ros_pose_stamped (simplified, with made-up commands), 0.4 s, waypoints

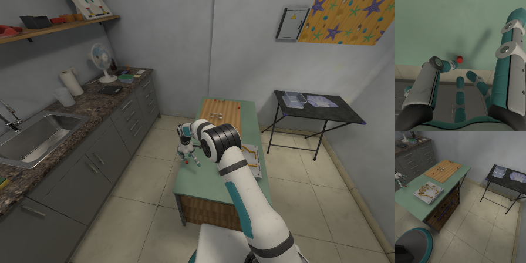R 585 391 902, 0 0 -100, -66 75 0, 27, tips 0 -21 146, 109 -35 133, 13 17 146, -13 17 146, -110 -36 132. Base. Head 11 44. Camera 24 206 1713, 70 14 -70, 20 -98 0
pose: {position: {x: 0.5847, y: 0.3907, z: 0.9017}, orientation: {x: 0.353, y: -0.936, z: 0.000, w: 0.002}}
gripper: {position: 0.0271}
thumb: {thumb_x: 0.0000, thumb_y: -0.0215, thumb_z: 0.1463}
index: {index_x: 0.1086, index_y: -0.0353, index_z: 0.1331}
middle: {middle_x: 0.0127, middle_y: 0.0175, middle_z: 0.1464}
ring: {ring_x: -0.0127, ring_y: 0.0174, ring_z: 0.1464}
little: {little_x: -0.1102, little_y: -0.0362, little_z: 0.1315}
base: {forward: 0.0000, left: 0.0000, turn_left: 0.000}
head: {pan: 0.198, tilt: 0.771}

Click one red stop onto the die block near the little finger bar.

pose: {position: {x: 0.5869, y: 0.3977, z: 0.8963}, orientation: {x: 0.488, y: -0.873, z: 0.001, w: 0.000}}
gripper: {position: 0.0285}
thumb: {thumb_x: 0.0000, thumb_y: -0.0221, thumb_z: 0.1466}
index: {index_x: 0.1129, index_y: -0.0368, index_z: 0.1295}
middle: {middle_x: 0.0134, middle_y: 0.0182, middle_z: 0.1468}
ring: {ring_x: -0.0135, ring_y: 0.0181, ring_z: 0.1468}
little: {little_x: -0.1135, little_y: -0.0370, little_z: 0.1292}
